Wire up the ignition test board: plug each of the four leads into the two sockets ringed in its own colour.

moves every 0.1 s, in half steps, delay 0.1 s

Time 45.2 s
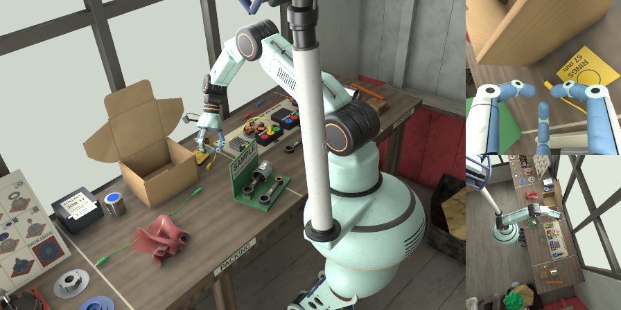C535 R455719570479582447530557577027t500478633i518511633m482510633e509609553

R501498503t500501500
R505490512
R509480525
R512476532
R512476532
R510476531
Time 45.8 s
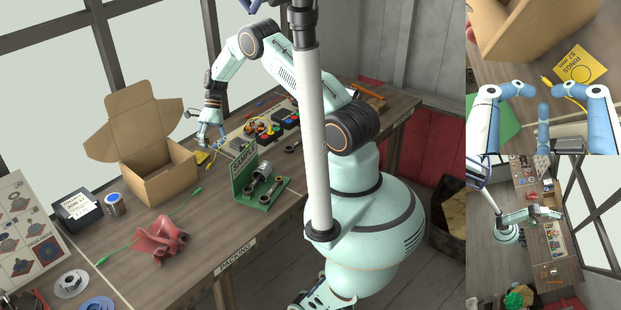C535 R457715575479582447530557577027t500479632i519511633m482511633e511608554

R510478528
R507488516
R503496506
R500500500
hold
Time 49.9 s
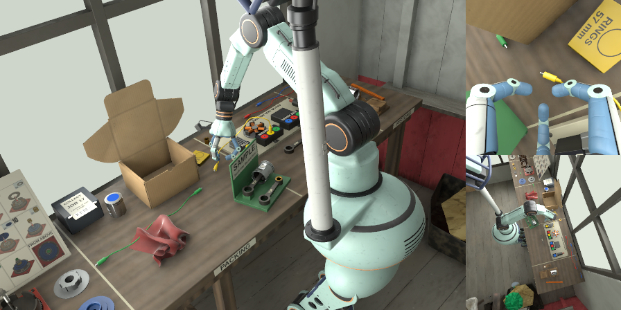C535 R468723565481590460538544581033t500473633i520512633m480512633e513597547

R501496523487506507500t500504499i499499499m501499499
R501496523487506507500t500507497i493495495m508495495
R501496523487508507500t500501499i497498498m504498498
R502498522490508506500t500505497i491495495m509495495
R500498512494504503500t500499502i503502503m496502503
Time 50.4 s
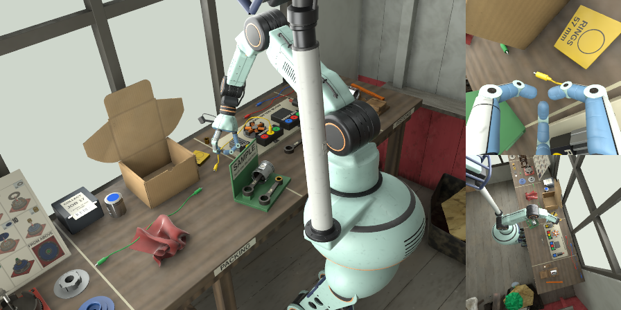C535 R468722571473583452541556573020t500480631i515508630m486508630e516602554

hold
hold
R500500500
R498500499502498501500
R490502490505486498500
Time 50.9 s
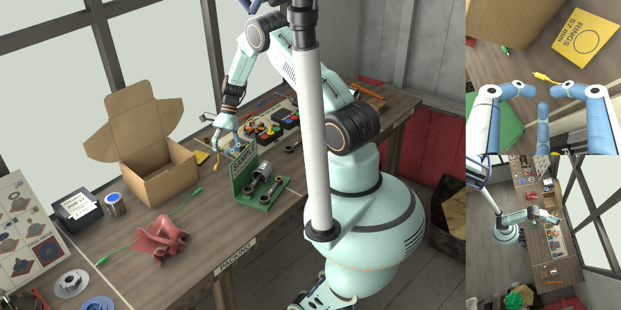C535 R468722572472582450541557571025t500480633i517510632m482510633e517604555

R479508479509474496500
R472520476510468494500
R474534477510468494500i501500500
R483542481506480497500
R492540489
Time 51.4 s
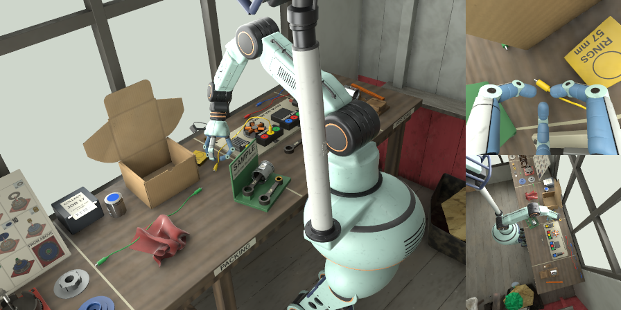C535 R463727566487587452524550583026t500479633i518510633m482510633e510607552

R500530496
R500520500
R500510500
Ri500502501m500502501
hold
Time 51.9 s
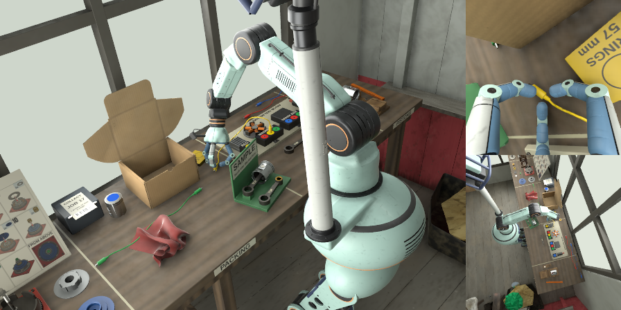C535 R463732566487587452523549584025t500479633i518508632m482508631e507611553

Rm500503502
R499506497498498499500t500505500i496500502m504501502
R498506499498484499500i496500501m504500501
R496504500500474500500t500505500i496499501m504500501
R496506500500482500500t500504500i496499500m505499500
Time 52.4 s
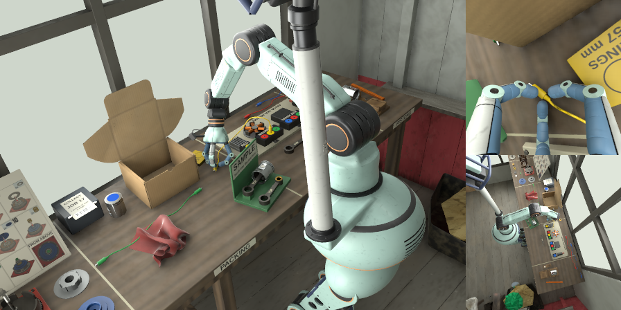C535 R462732566491587451517550585018t500483632i515508632m485508632e507612553

R498506499499494502500i496498500
R500506500i496498500m504498500
Rt500503501i496498500m499500500
Rt500504500i496498500m499500500
Ri496498500
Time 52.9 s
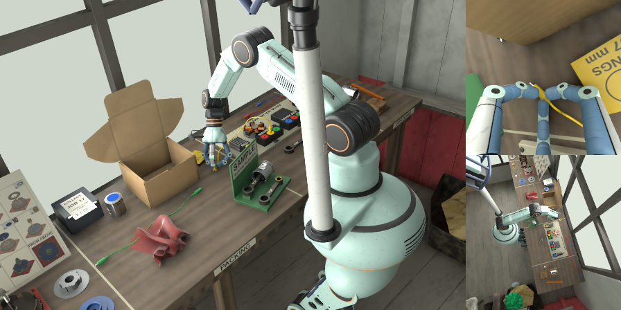C535 R462732566493587450512550586012t500484632i510506632m488507633e506613553

Rt500504500i499500500
Ri501500500
R500500500t500504500
R500492500t500501499i497498498m503499498
R500476500t500502498i494496496m506497496
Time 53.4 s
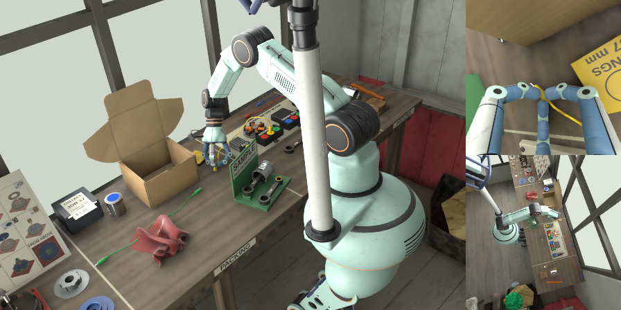C535 R462732566493587451512550586010t500487632i509505633m486507633e506613552

R502462501t500502498i492496495m507496496
R502456501t500503498i494497496m506497497
R500460500t500503502i499500503m502499503
R500476500i499500503
R500492500t500503502m503499502
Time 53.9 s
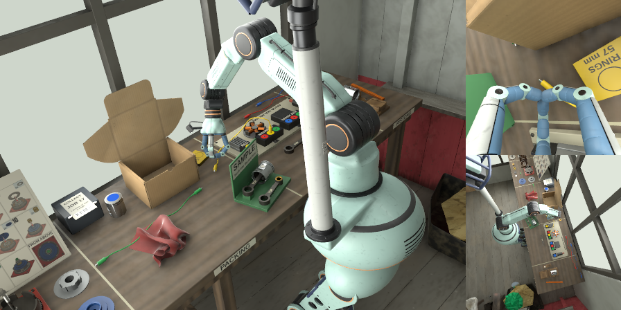C535 R462722566493587451512550586001t500489632i505502632m491505632e508607550

Rt500505500m505498500
Rt500506499m505497499
Rt500501498i498499498m501499498
R500496500500498500500t500496498i502501498m497501498
R499490502504494502500t500489499i510506499m491505498
R499486511509488505500t500485500i515509499m487508499
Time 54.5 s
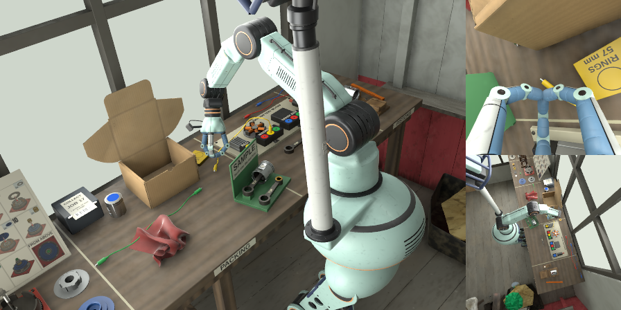C535 R462721566493587451511550586003t500489633i506504633m491505633e508606550

R499486522514482508500t500487501i514508500
R496496544525464512500t500493500
R495508563536446513500
R493514567541434513500
R493514553538428510500
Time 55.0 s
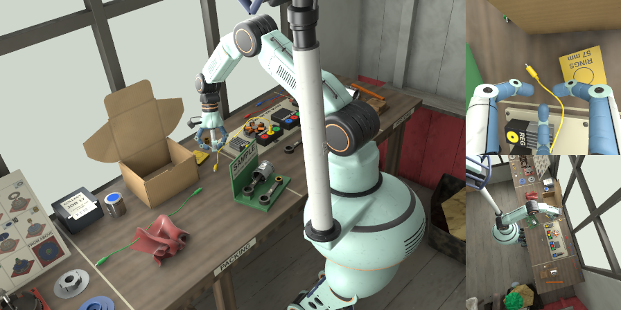C535 R462720575497594466482533593033t500475633i521512633m479512632e508604548

R494500527534426505500
R496486498528424504500
R498466467523422504500
R501450444520420502500
R503438424515422502500
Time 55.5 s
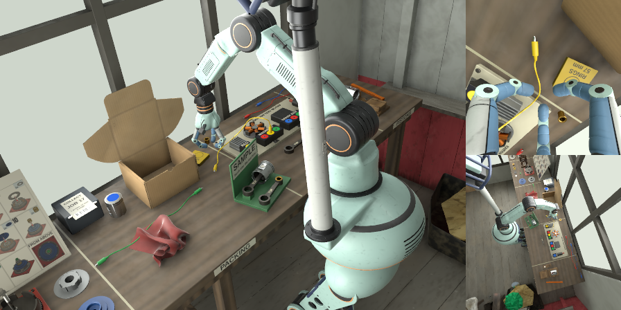C535 R460717579503600497418504557034t500475633i521512633m479512632e507597541

R504436418510424503500
R503454436503432506500
R502482462499442506500
R501522489496458500500
R499554506496474495500
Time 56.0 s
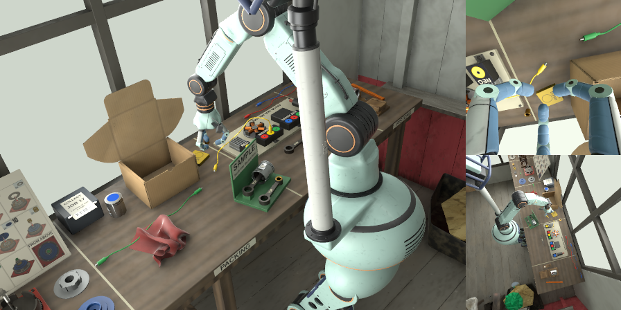C535 R461706563497600503400497497034t500475633i522512633m479512632e513581526

R497554510496486495500
R499534506497494496500
R502516501
hold
hold
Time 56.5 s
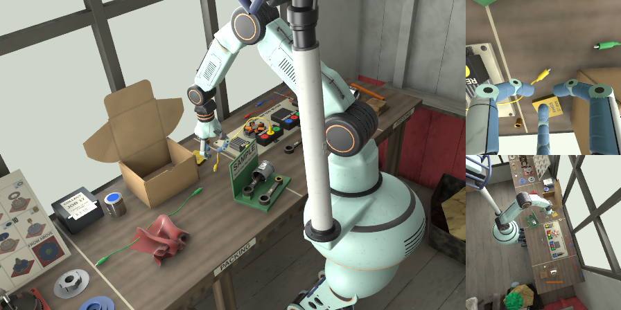C535 R461716565501600500401501487034t500475633i522512633m479512632e508588531

R501522498
R502546496
R502556496
R503554499
R503548499
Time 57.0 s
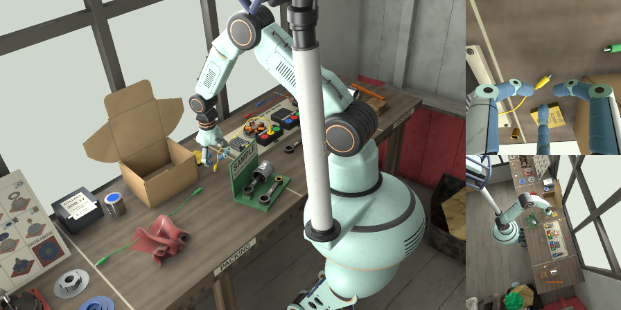C535 R462725564501600500401501488034t500475633i522512633m479512632e505592533

R500538500
R500528500
R500522500
R500512500
hold
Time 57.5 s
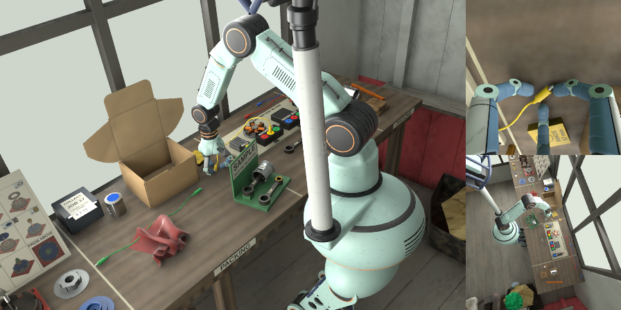C535 R462734564501600500401501488034t500475633i521512632m479512632e501598536

hold
Rt500506500i496498500m504498500
hold
R500500500t500506500i496498500m504498500
Ri496498500m504497500
Rt500503500i496498500m504497500
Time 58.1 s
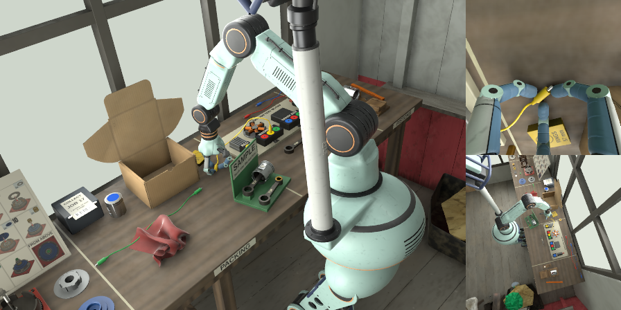C535 R462734564501600500401501488025t500481632i518511632m482510632e501598536

Rt500503500i496497500m504498500
Rt500504500i496497500m504498500
Rt500499500i501500500m504498500
Ri501500500m504497500
Rt500502498i497498498m502499498
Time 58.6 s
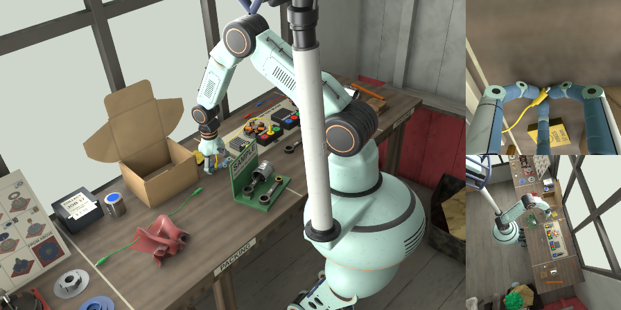C535 R462734564500600500401500488016t500484633i515509633m487508633e501598536

Rt500505498i494496497m503498497
Rt500504498i495497497m501499498
hold
Ri497497498
hold
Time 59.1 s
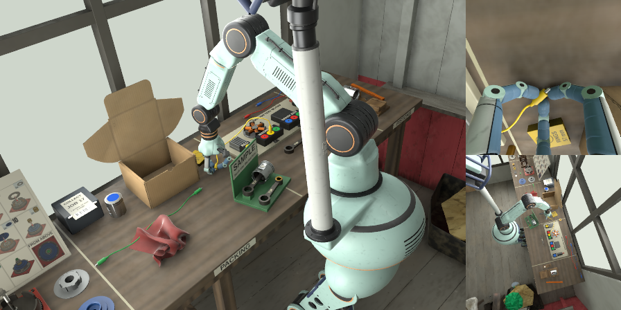C535 R462734564500600500401500488014t500484632i513509632m489507632e501598536

Rt500503498i498496498m501498499
hold
hold
Ri497496498
Rt500504498
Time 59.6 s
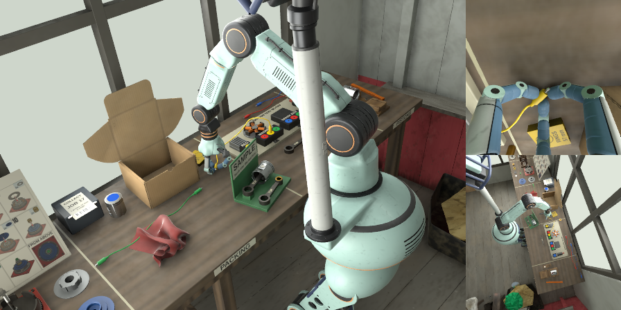C535 R462734564500600500401500488014t500484632i513508632m489507632e501598536

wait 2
R500496500
R500488500
R500482500m502497499
R500478500
R500476500i497495497
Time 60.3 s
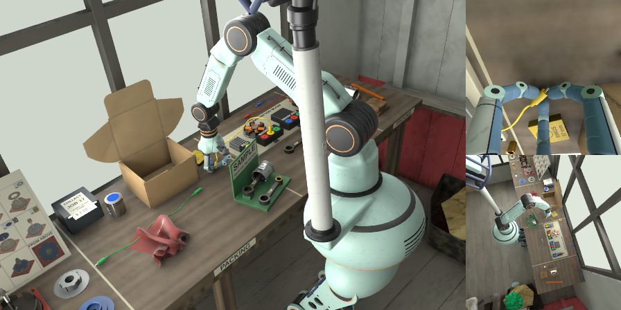C535 R462731564500600500401500488014t500484632i513508632m489506632e502597535

R500474500
R500480500
R500490500
hold
R500500500
hold
R500498500
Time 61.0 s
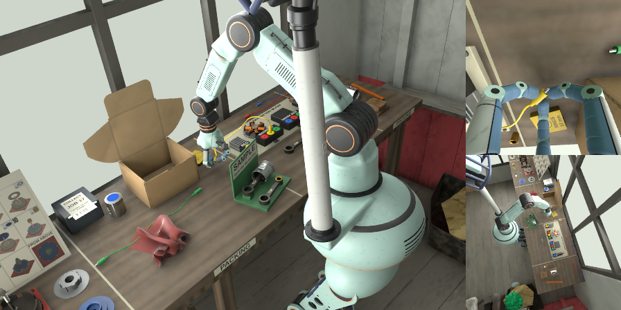C535 R462726564500600500401500488013t500484632i513507632m489506632e504593534

R500494500
R502494492500508500500
R505498478499522502500
R508502461499536502500
R511504447499548502500
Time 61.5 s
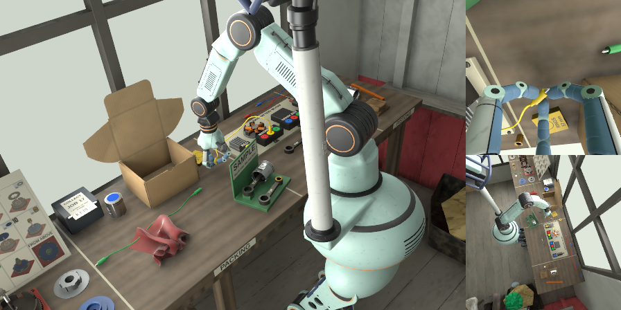C535 R463726561500600500400500499013t500484632i513507632m489506632e505592532

R511514451500550500500
R505524475500540500500
R501530494500528500500t500505497m500497498
R500530500498516499500
R500522500
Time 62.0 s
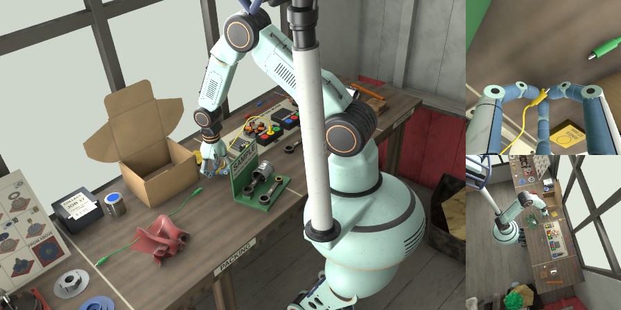C535 R465731553500600500406500534013t500484632i513507632m489506632e503592530

hold
hold
hold
Rt500502499i498498499m500499500
Rt500500501i499500500m501500500
Rt500498500i502501500m498501500
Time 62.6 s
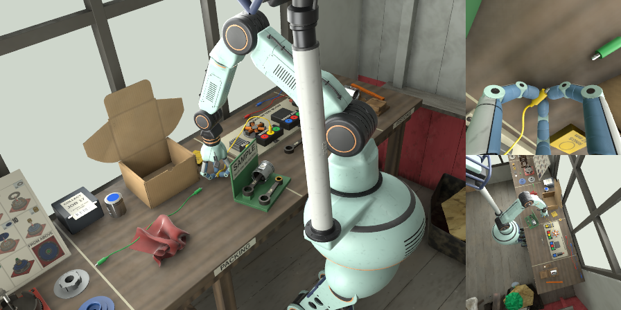C535 R465733553500600500407500535014t500484632i513508632m489506631e501594531

Rt500496500i504502500m496502500
Rt500491499i509504500m490505500
hold
Rt500496500i505503500m493504501
Rm497502501
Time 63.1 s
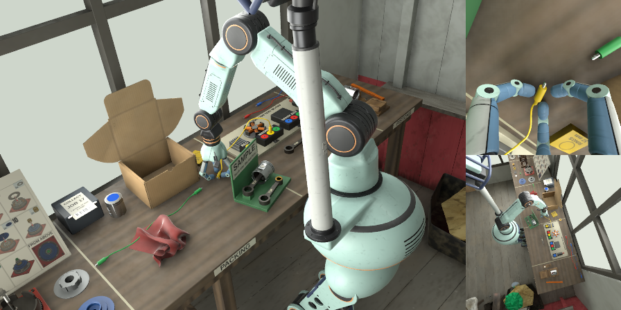C535 R464733553500600500406500535030t500476632i520511632m482510631e501594531

hold
hold
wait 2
R500488500
R500470500
R500470500
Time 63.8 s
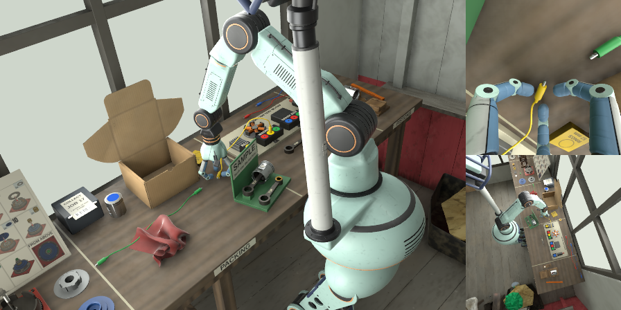C535 R464731553500600500406500535034t500475633i522513632m479512632e502593530

R500484500
hold
hold
R500488500502500501500t500504500i496498500m503499500
R503472499t500506498i494497497m506497497
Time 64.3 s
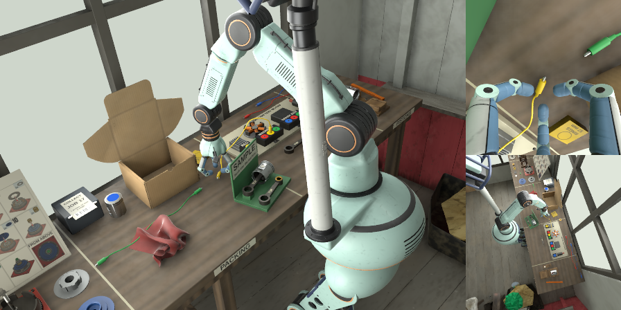C535 R464728553500600500406500535034t500475633i522513632m479512632e504591529

R508446498501496503500t500503500i497498500m503499500
R512424500496496503500t500506497i493496496m507496496
R518416510486508497500t500498500i501501501m499500501
R520424518474528493500t500504498i494497497m506496497
R512448527468548492500t500497502i503502503m497502503
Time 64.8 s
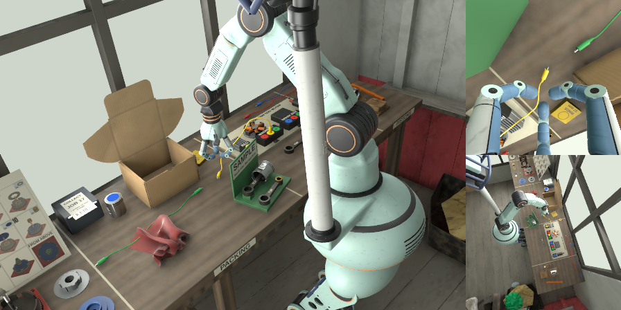C535 R468710554500600494408502539021t500481631i516509630m484509630e512581526

R508474534465564490500
R505492537466574488500i504502503
R503500536470576488500m498501501
R502506533474576486500
R504510530475576484500
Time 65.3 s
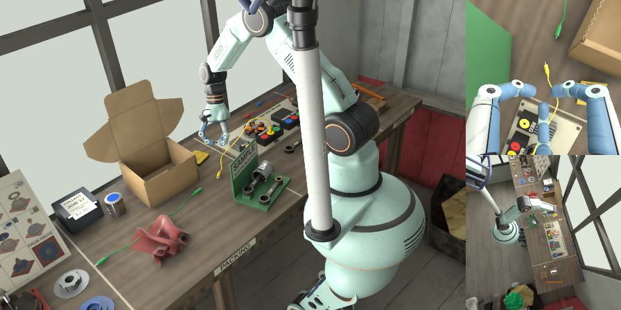C535 R469705562496594465450528582026t500479633i518511633m482511633e516585536

R503520524474574481500
R499530518475566479500
R497542505475550479500
R497550496477534483500
R498544492485520490500
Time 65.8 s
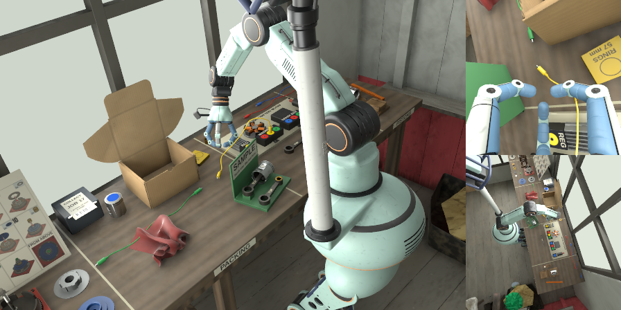C535 R469711566488586450506551586026t500479633i518511633m482510633e515596548

R498530492491510495500
R498514495
R501504498498500499500
hold
hold
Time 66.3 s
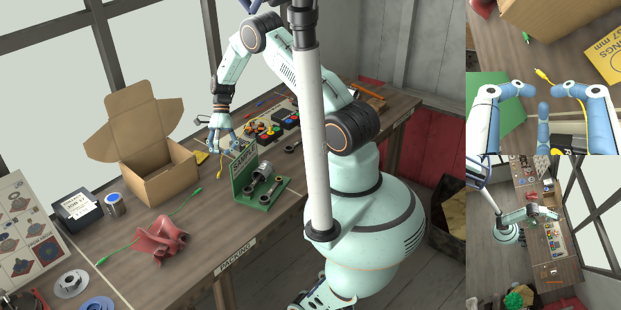C535 R468717564488582444518557580026t500479633i518511633m482510633e513603551

R496510482
R491524463500498500500
R490540456
R491552458500498500500
R494552474
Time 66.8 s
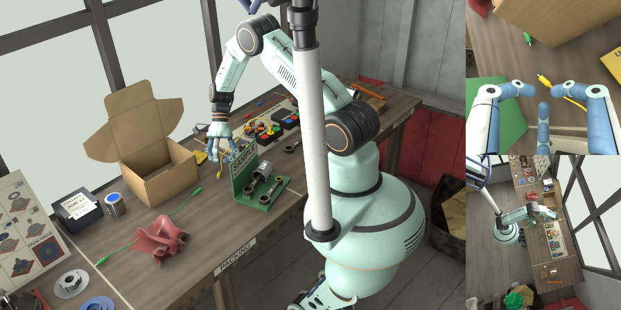C535 R467724557489582444517557580026t500479633i518511633m482510633e510604550

R496544486
R498530495
R501518498
R500510500
hold
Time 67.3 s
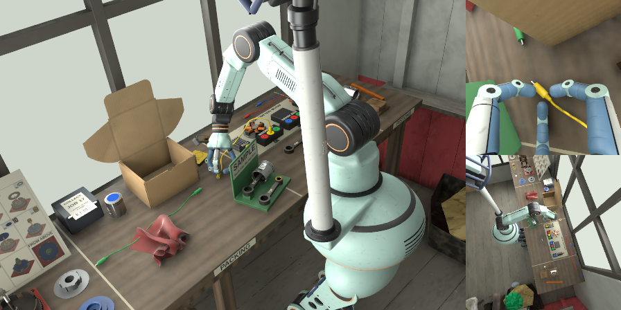C535 R466732554489582444516557581025t500479633i518509632m482508632e507609551

R499508497m500503501
Ri500503501m500504501
Rt500506500i496500501m504501501
Rm504500501
R496506498497502501500
Rt500504500i495499500m505500500
Rt500504500i495499500m505500500
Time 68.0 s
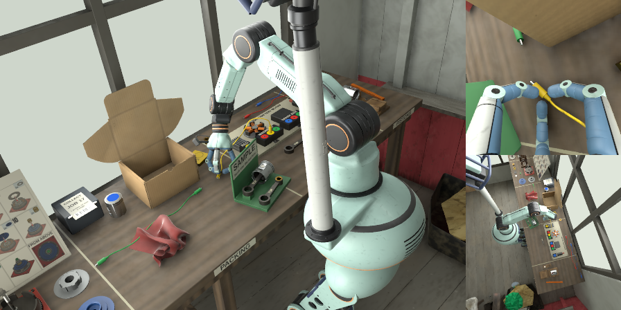C535 R466732554489582444517557581018t500484633i515507632m484507632e507609551

Rt500501500m505500500
Rt500498500i495499500m505499500
Ri496498500m505499500
Ri496498500m500502500
Rt500502499i498500499m502501499
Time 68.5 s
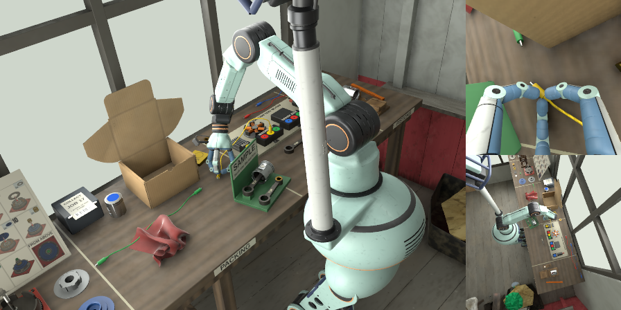C535 R466732554488582444517557580011t500485632i510505632m488505632e507610551

Rt500505498i497500497m503500498
R501498498
R501488498i497499498m504499498
R500472500
R500460500t500502500i495497497m505498497
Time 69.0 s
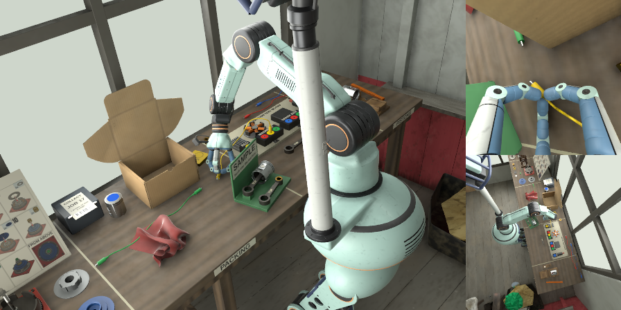C535 R466731554488582444517557580006t500488631i509504632m490505632e507609551

R500458500i494497496m506497496
R500460500t500502499m506498496
R500476500t500502499i493498496m507498496
hold
R500500500t500501500
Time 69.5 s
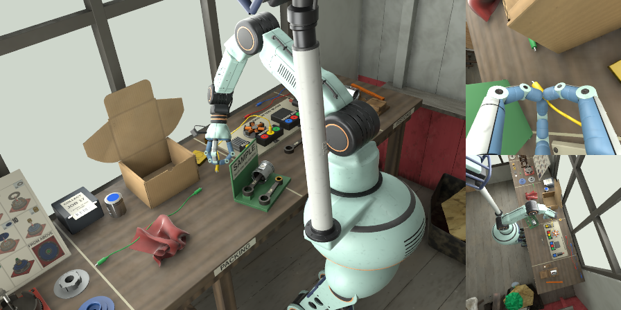C535 R466722554488582444517557580004t500490630i509503632m490503631e509602548

hold
Rt500501500
Ri493498496
hold
R500496500
